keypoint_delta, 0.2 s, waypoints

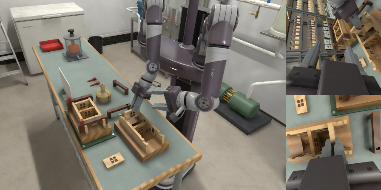R -19 653 802, -36 88 -32, -57 7 82, 11. L 60 507 688, -78 35 51, 33 93 -13, 62. Base. Camera 782, 2 58 81, 100 -3 0

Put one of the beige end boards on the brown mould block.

R506504493485502518497498501 L500500500 B500500500
